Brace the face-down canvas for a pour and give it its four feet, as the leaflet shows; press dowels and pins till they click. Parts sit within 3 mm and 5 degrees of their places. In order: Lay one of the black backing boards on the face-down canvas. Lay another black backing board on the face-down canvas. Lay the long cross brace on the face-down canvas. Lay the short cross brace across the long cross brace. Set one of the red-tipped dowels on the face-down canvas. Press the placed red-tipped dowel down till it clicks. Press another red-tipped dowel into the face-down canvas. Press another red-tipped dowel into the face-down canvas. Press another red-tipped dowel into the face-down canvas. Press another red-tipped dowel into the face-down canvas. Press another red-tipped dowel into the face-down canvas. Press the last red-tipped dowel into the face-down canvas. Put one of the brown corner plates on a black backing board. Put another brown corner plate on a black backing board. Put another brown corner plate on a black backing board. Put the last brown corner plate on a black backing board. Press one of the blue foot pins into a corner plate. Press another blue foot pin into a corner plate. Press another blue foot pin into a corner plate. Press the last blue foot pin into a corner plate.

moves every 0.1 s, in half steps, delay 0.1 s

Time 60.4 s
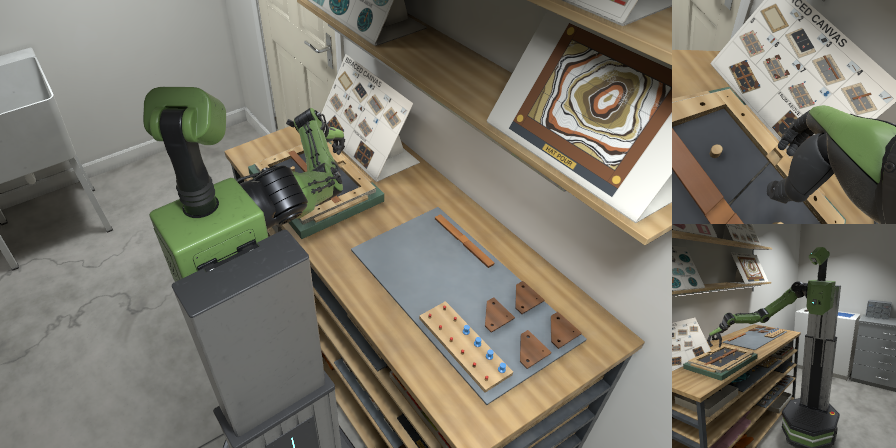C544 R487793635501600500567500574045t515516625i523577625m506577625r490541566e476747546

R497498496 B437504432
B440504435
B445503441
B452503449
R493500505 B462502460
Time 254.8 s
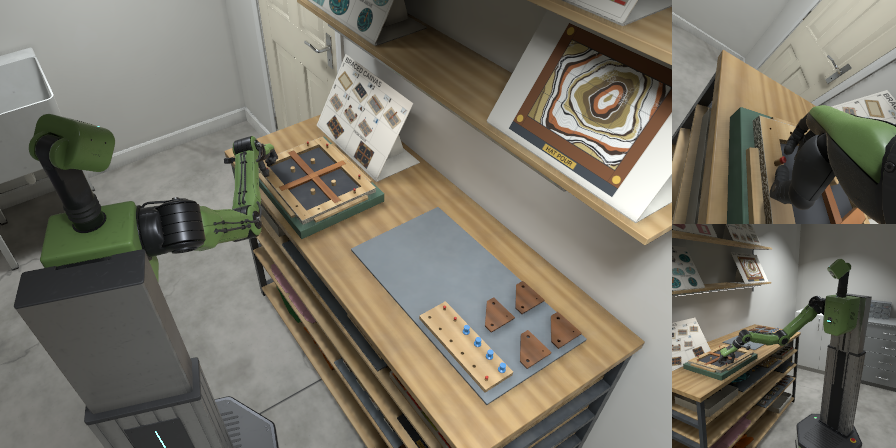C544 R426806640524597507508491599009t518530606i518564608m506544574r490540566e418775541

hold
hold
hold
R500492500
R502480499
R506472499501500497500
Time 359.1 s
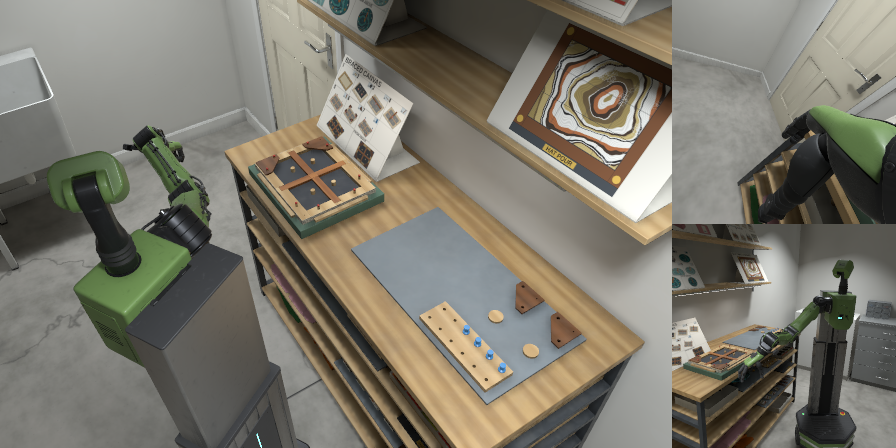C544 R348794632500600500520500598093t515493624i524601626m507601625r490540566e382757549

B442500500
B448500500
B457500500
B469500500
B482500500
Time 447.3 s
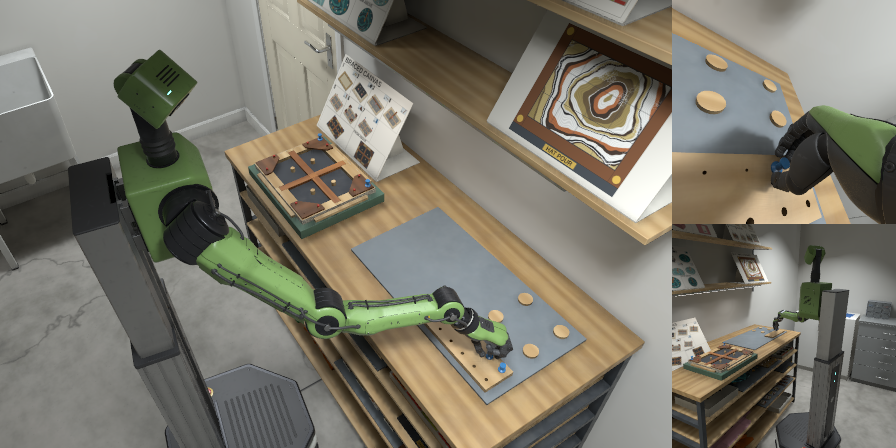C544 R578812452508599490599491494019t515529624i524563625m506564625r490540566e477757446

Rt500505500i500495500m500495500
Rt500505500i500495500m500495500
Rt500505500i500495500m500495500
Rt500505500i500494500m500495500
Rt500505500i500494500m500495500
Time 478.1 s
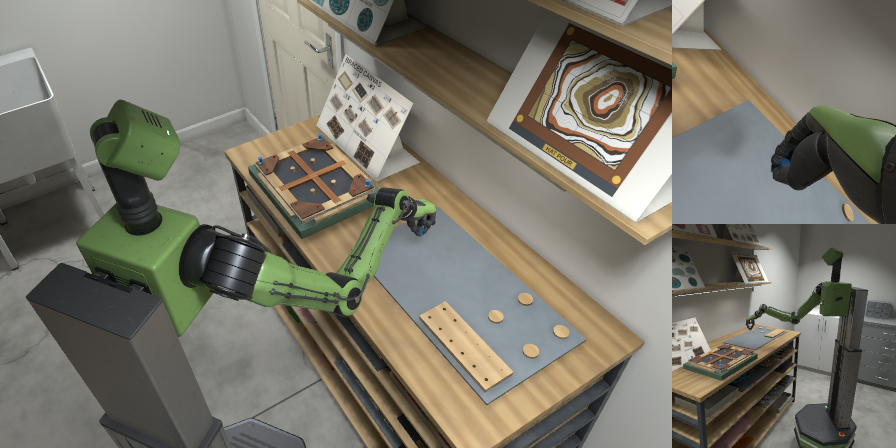C544 R541790545513599499572491568001t515536624i524551625m507553625r490542558e485762463

B495500569
B495500563
B496500556
B497500548
R500500500 B497500538
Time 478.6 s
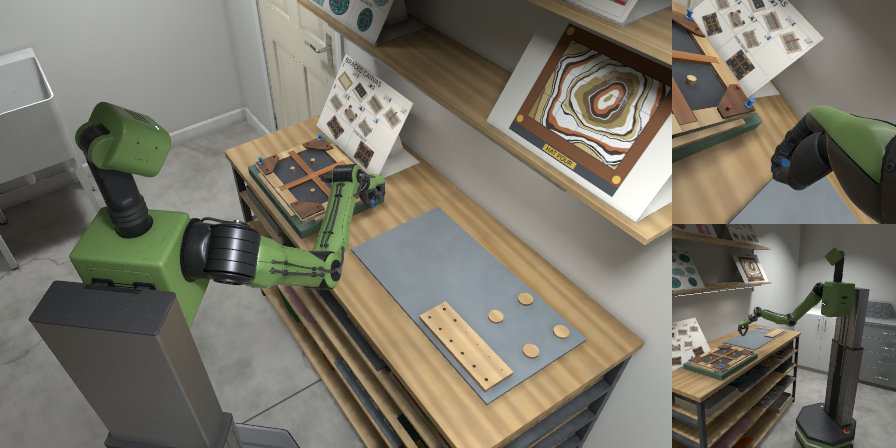C544 R506790577513599503552491585001t515536624i524551625m507553625r490542558e472762485

R501500499 B497500529
B498500519
B499500509
R501500499
hold
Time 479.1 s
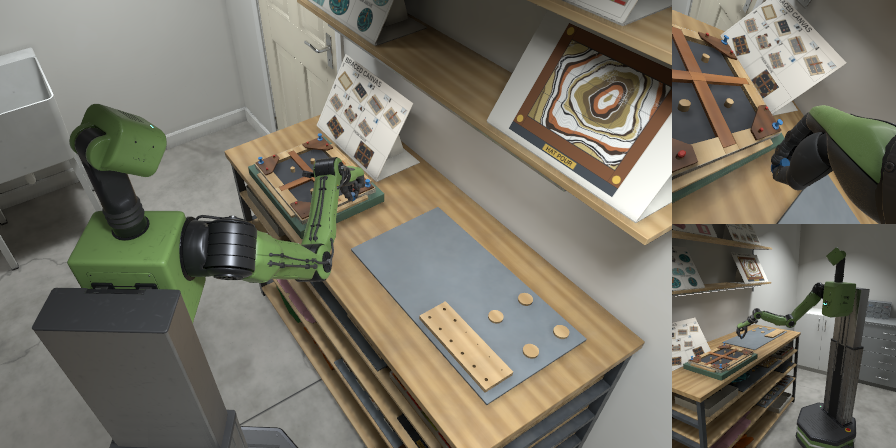C544 R496790583513599503547491588001t515536624i524551625m507553625r490542558e468762489

hold
R499500501
hold
hold
R463504502499488499500
R428506506497478500500
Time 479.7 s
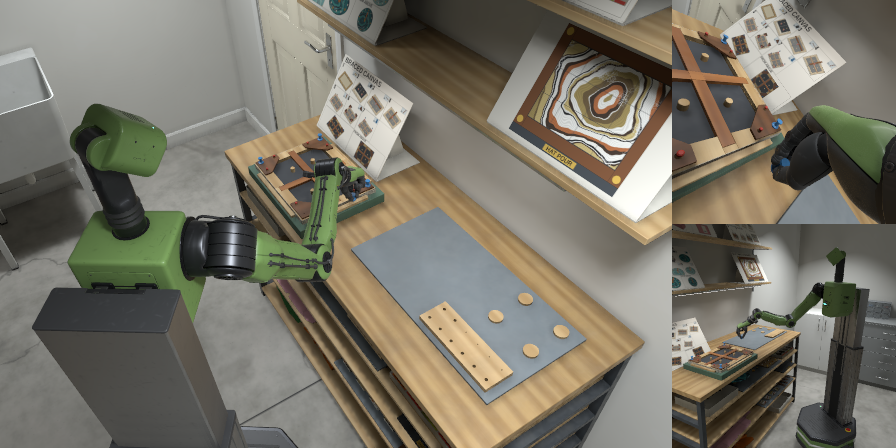C544 R496790583513599503546491588001t515536624i524551625m507553625r490542558e468762489

R412506504499474499500
R408504503499472499500
R408504500499470499500
R408500500499472499500
R412500496499472499500
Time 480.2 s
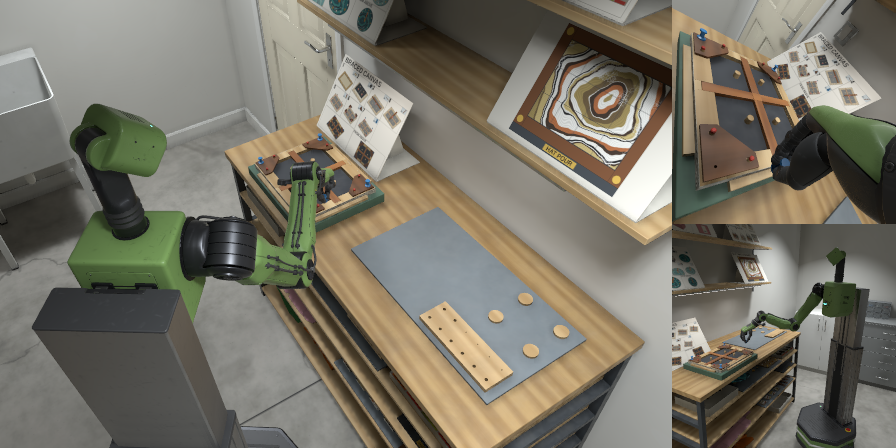C544 R470791584513599505519492598001t515536624i524551625m507553625r490542558e454768488

R421502496501474499500
R443516496503482500500
R470528498501492501500
R489524500500496500500
R496508501
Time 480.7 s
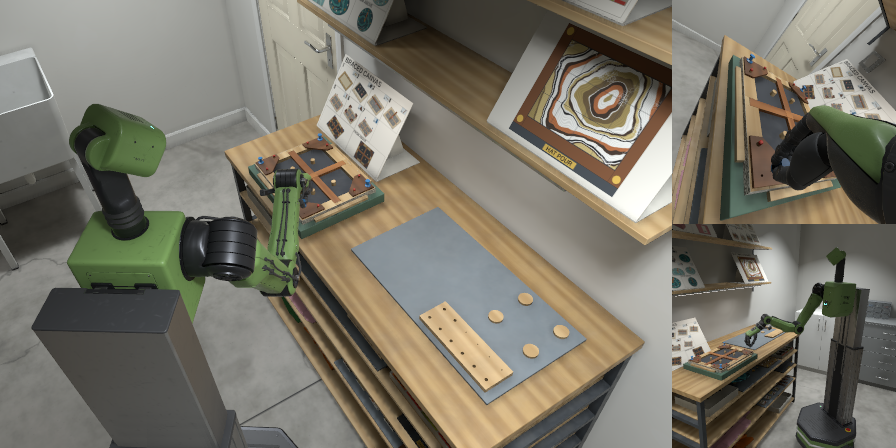C544 R457795583514599508505491599001t515536624i524551625m507553625r490542558e447771485

hold
hold
R497506497
R497514497
R499516499
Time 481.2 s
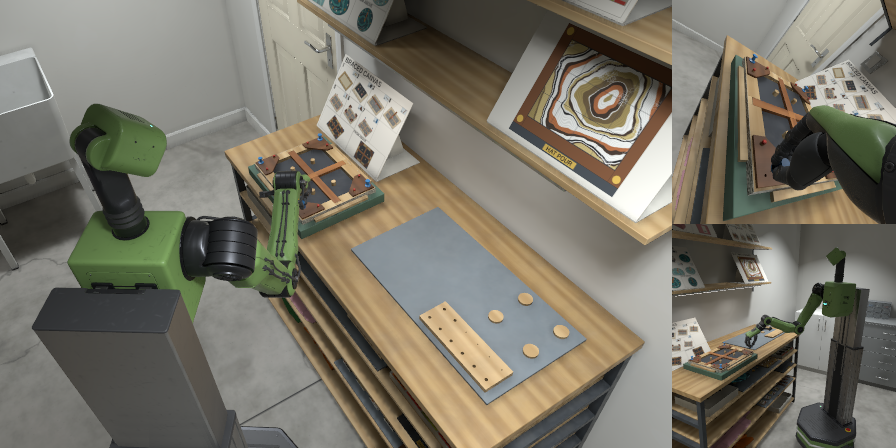C544 R457796583513599508504491599001t515536624i524551625m507553625r490542558e446771485

R500512500500500500500
R500510500
R500508500
R500508500
R500506500
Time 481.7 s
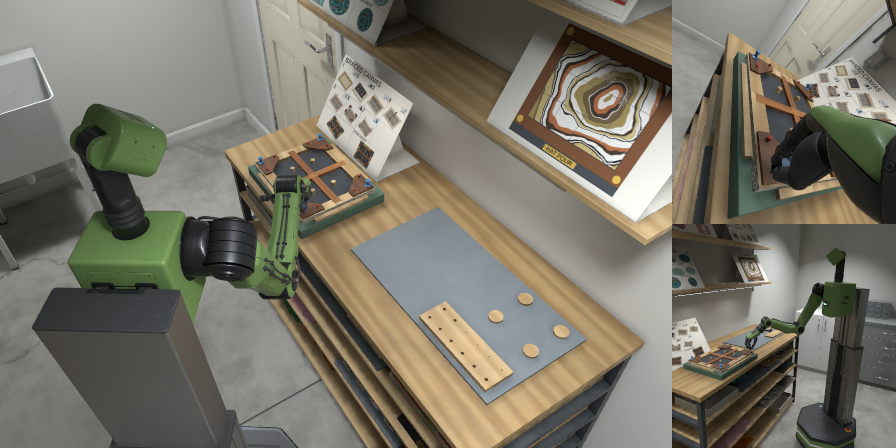C544 R457800583513599508504491600001t515536624i524551625m507553625r490542558e446772484

R499504499
hold
R499500501
hold
R500500500
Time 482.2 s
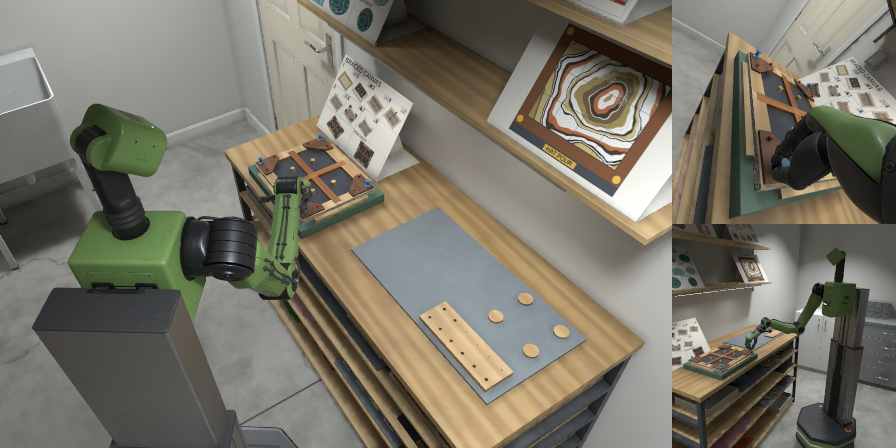C544 R457800583513599508504491600001t515536624i524550625m506553625r490542558e446772484

R500506500
R500512500
R500514500
R500520497
R500526497
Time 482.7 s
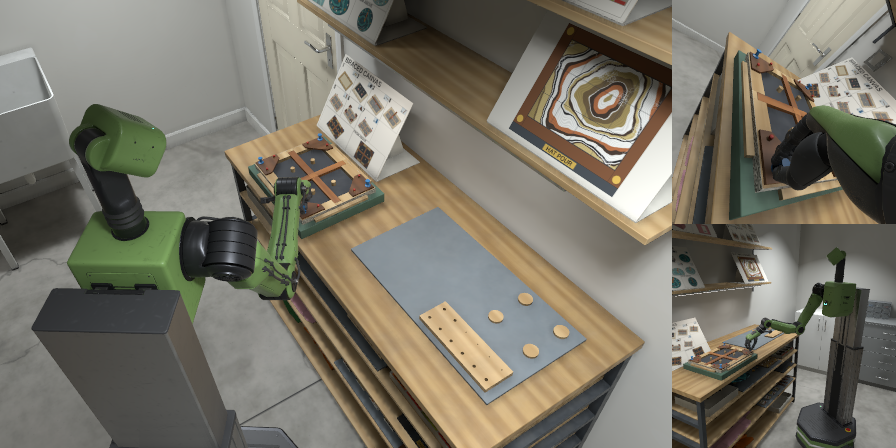C544 R457801583513599509504490599001t515536624i524550625m506553624r490542558e446772484

R501532496
R501538496
R501542496
R503542494
hold
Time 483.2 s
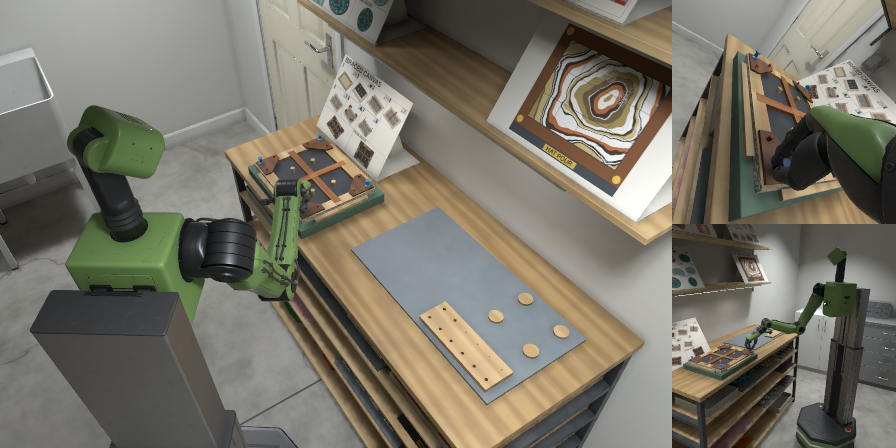C544 R457801583514598511504488599000t515536624i524549625m506553624r490542558e446772483

R501534496
R500524497
R500520497
R499516499
hold
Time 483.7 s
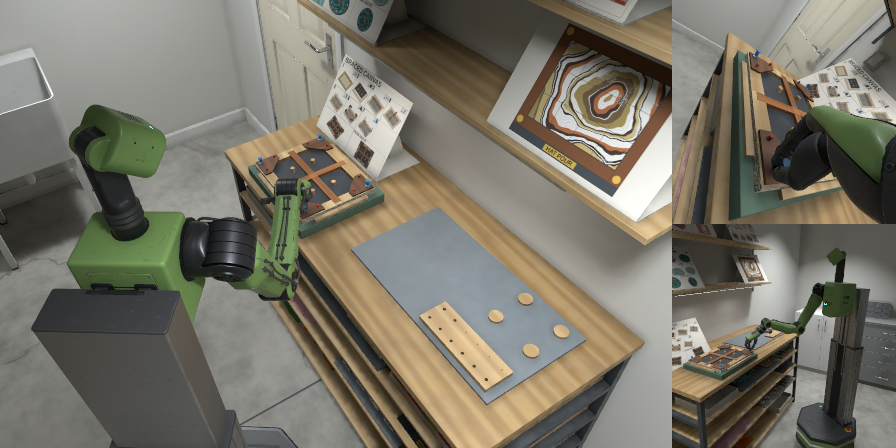C544 R457801583513599510504490599001t515536624i524550625m506553624r490542558e446772483

hold
R500510497
R500508497
R500512497
R499516499
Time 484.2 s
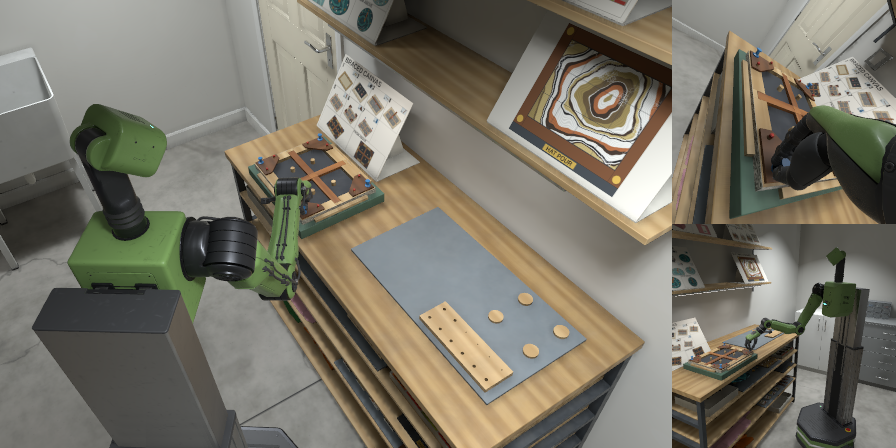C544 R457802583513599509504491599001t515536624i524550625m506553624r490542558e446772483

R500522497
R500526497
R500534497
R501540496
R501536496
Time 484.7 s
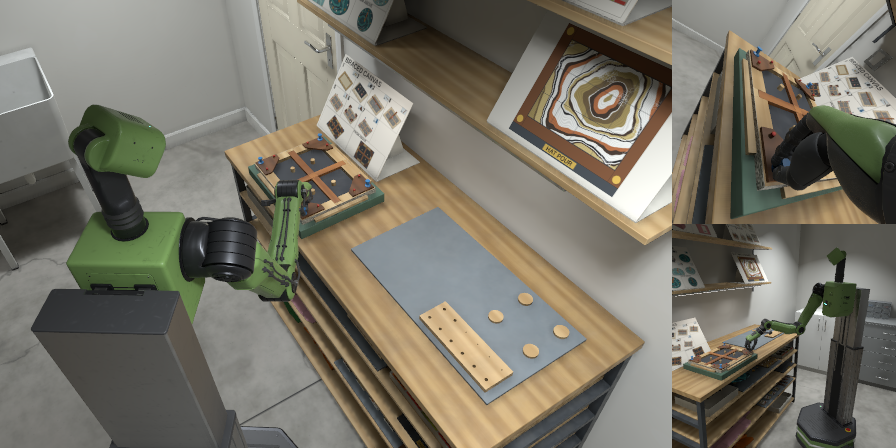C544 R457803583514599510504489599000t515536624i524549625m506553624r490542558e446772483

R501534496
R500522497
R499512499
R497506500
R497502497
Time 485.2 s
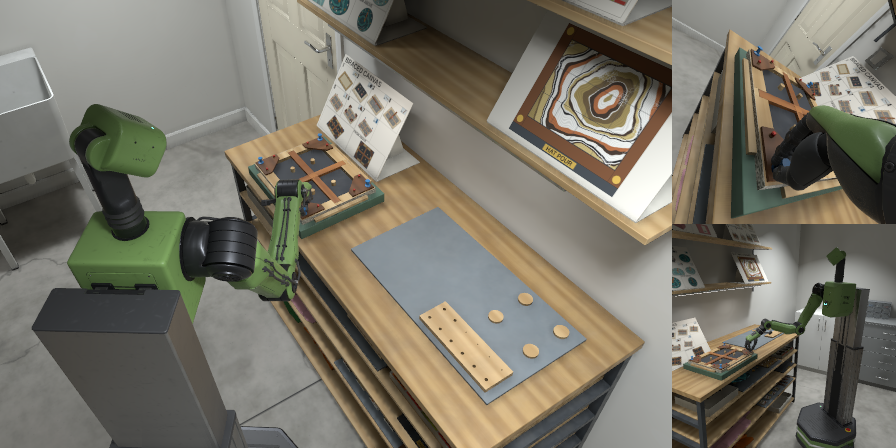C544 R457803583513599509504490599001t515536624i524550625m506553624r490542558e446772483

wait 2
Rt501505498i499497499m500497499
Rt500502500i500499500m500499500
Rt500499500i500501500m500501500
Rt500498500i500502500m500502500
Rt500497500i501506501m500504500
R497502500t500495500i501505500m500505500
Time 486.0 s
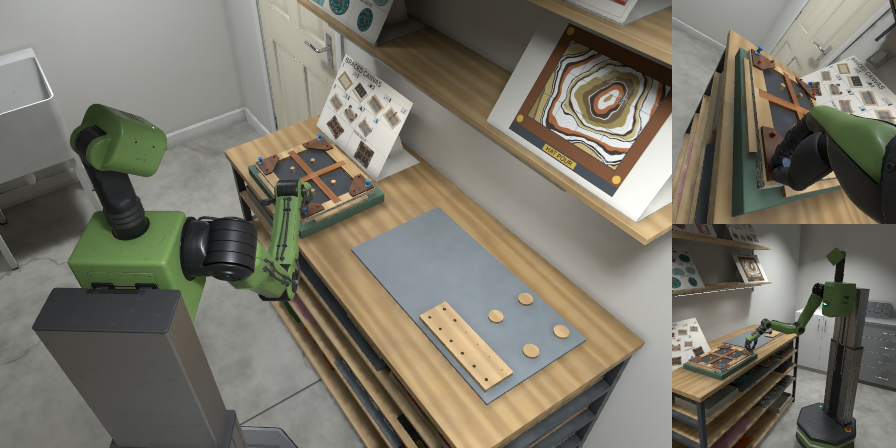C544 R457803582513599508504491599003t515534624i524551625m506555624r490542558e446772483

Rt500487500i500517499m500515500r500499504
Rt501485500i500517500r500499505
Rt501486500i499511500m500508501r500498506
Rt500497500i499503500r500499504
R501498501t500504501r500499503
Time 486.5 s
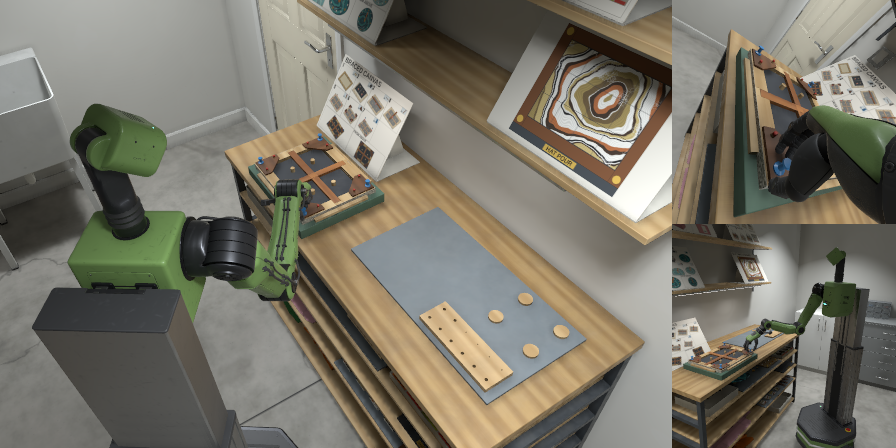C544 R456803582513599508504491600035t515519624i525569626m506569625r490540563e446772483

R501490501t500506500r500500502
R501480501
R500468500
R499460496
R496452479
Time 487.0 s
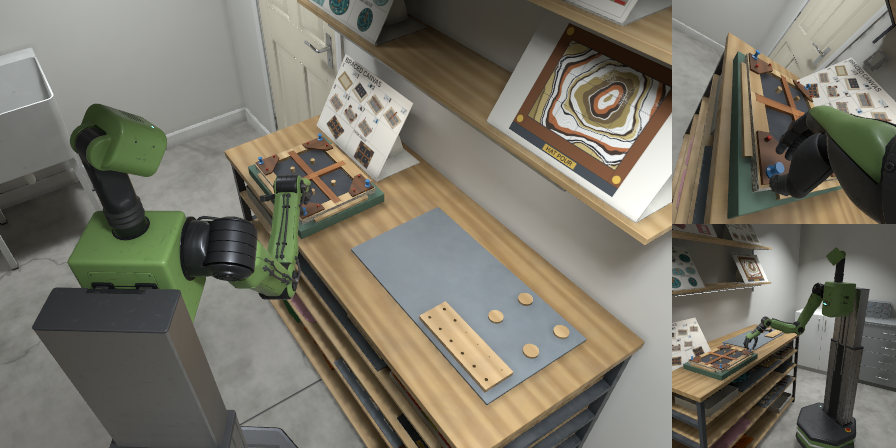C544 R457798582513599508504491599028t515525624i524568625m506569626r490540566e446772484

R494444462
R492442446
R491444433499502501500
R490448429
R490454432
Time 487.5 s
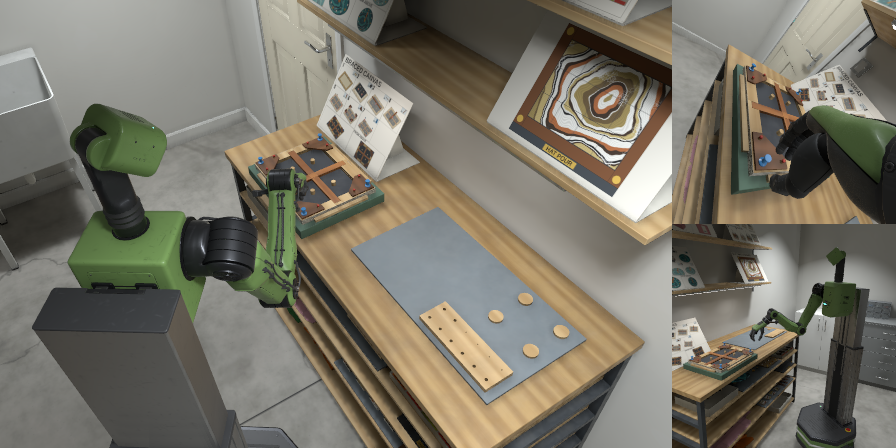C544 R455783569513599508506491599028t515525624i524568625m506569626r490540566e447774479

R491466445
R494476459
R498488477
R499496493500500500500
hold
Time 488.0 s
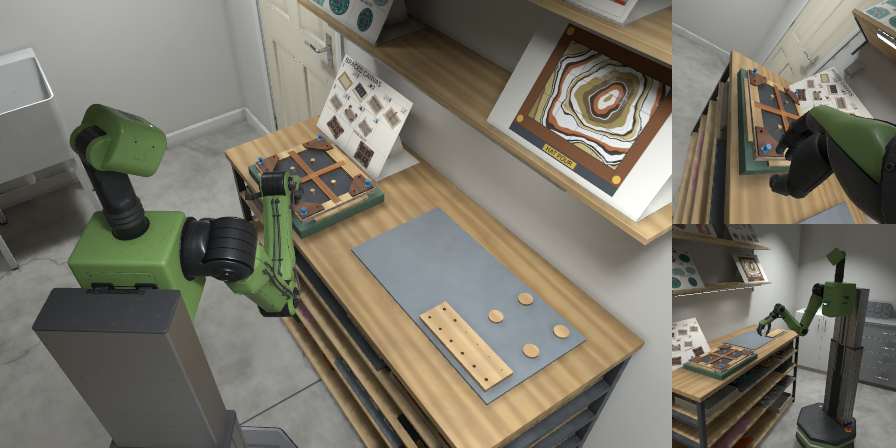C544 R453776558514599508506491599028t515525624i524568625m506569626r490540566e447776474

hold
R500500500
hold
hold
hold
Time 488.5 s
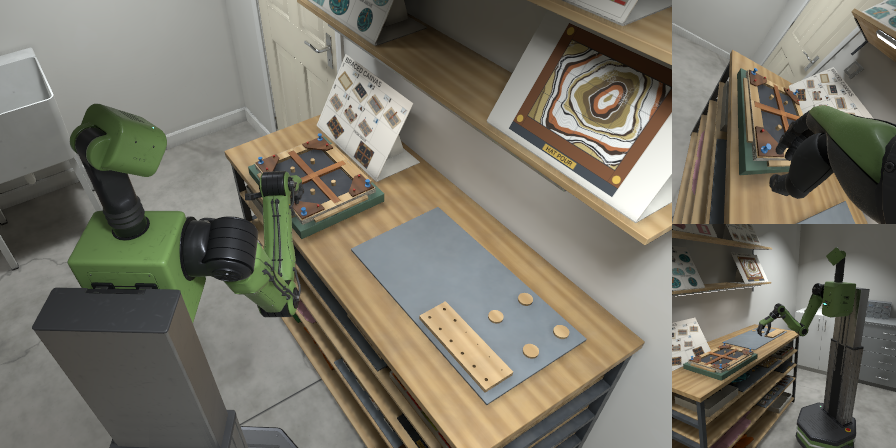C544 R453776558514599508506491599028t515525624i524568625m506569626r490540566e447776474

hold
hold
hold
hold
hold
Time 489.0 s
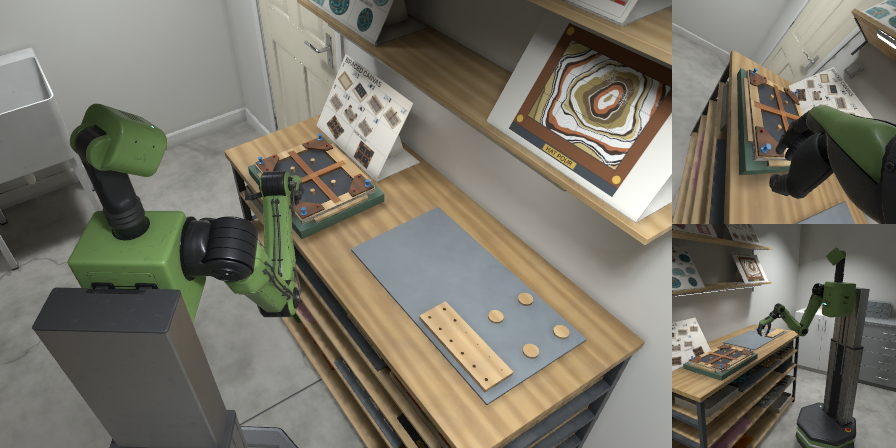C544 R453776558514599508506491599028t515525624i524568625m506569626r490540566e447776474

done
